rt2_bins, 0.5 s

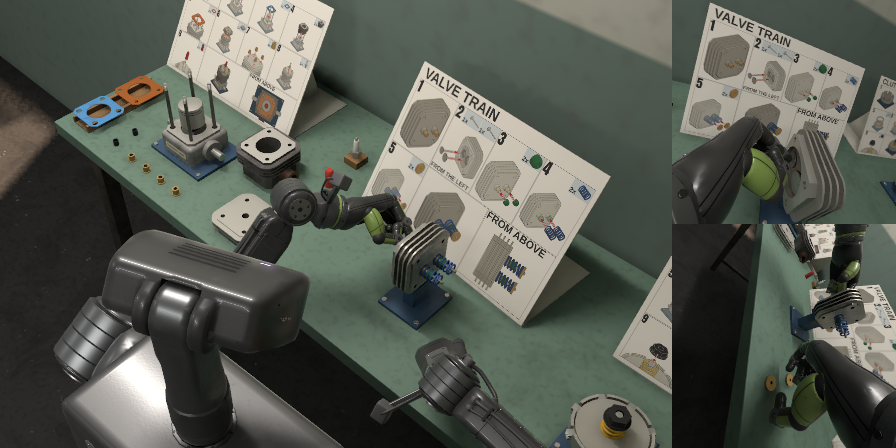R 429 -63 27, 30 -19 -94, 55 83 1, 21, tips 17 22 106, 17 72 108, 7 44 74, -10 40 66, -21 39 59. L 576 123 116, 13 -82 -56, -99 -16 1, 0, tips 21 -44 80, 17 -50 125, 6 -44 74, -10 -40 66, -22 -39 60. Base. Camera -231 -403 1127, 53 46 -71, 65 -76 0

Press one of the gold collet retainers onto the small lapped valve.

0 129 127 117 128 128 128 201 128 128 128 128 128 128 128 128 128 128 128 128 128 128 128 128 128 128 128 128 128 255 128 128 128 128 128 128 128 128 128 128 128 128 128 128 128 128 128 128
